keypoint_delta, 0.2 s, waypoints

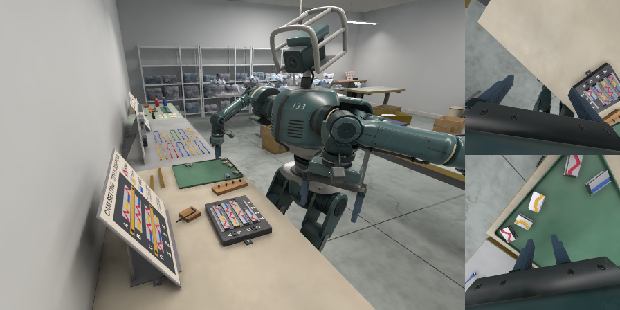R -84 507 1217, -1 100 -1, -17 -1 -99, 34. L 237 341 481, 0 100 0, -82 0 57, 110. Base. Camera 574, 0 38 92, 100 0 0

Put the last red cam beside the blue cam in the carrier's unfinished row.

R519503554493500502506500500 L499501501502500500501498498 B499500500
